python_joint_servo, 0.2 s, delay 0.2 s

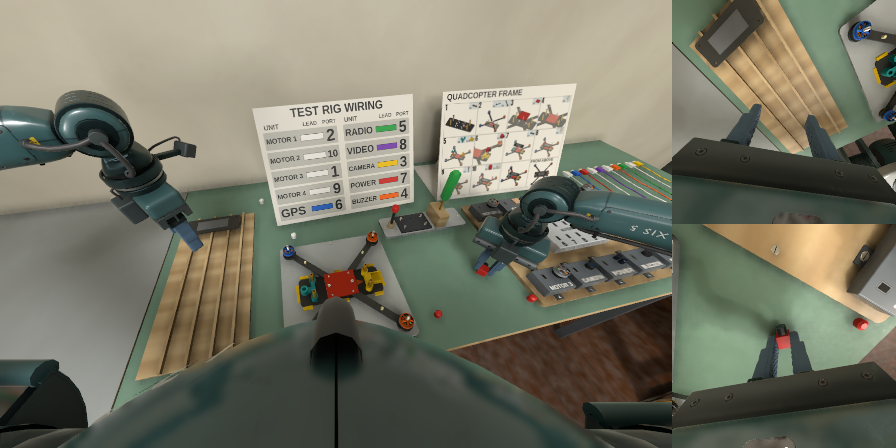R joints 86 74 -103 114 -98 75 -100, 382 -346 24, 0 0 -100, -62 -78 0, 18. L joints 117 68 -115 122 -82 85 15, 376 286 149, 1 0 -100, -60 -80 -1, 62. Torso joints 370. Base. Head 0 48. Camera 108 0 476, 67 0 -74, 0 -100 0
right.servo_j([1.499, 1.295, -1.801, 1.995, -1.716, 1.310, -1.745])
right.gripper.move(0.018)
left.servo_j([2.044, 1.180, -2.003, 2.129, -1.424, 1.482, 0.258])
left.gripper.move(0.062)
torso.move(0.370)
base.move(0.000, 0.000, 0.000)
head.move(0.001, 0.837)

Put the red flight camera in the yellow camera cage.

right.servo_j([1.561, 1.293, -1.739, 2.050, -1.658, 1.417, -1.661])
right.gripper.move(0.000)
